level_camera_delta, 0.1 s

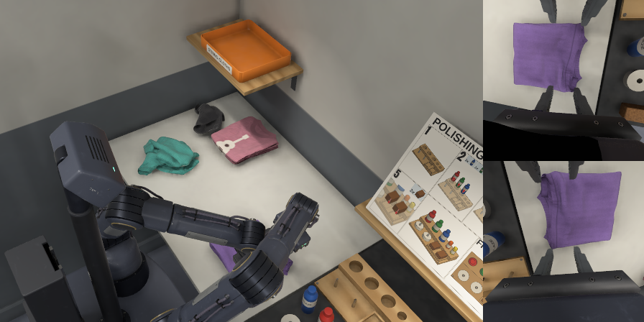R 166 1292 915, -11 98 17, -54 -20 82, 41. L 58 1293 842, 1 97 26, 54 21 -82, 40. Base. Camera 1404, 2 72 70, 100 -3 0

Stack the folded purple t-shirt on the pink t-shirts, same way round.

R494501509497500499500 L493501510497500499500 B500500500
